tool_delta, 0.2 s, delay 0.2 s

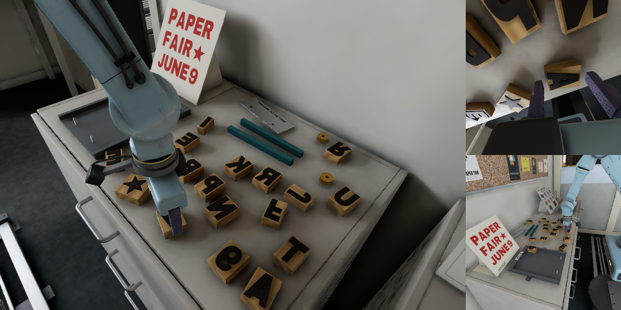R -112 398 319, 0 100 0, 46 0 -89, 61. Base. Camera 434, 2 67 74, 100 -2 0

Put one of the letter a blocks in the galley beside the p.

R499504521
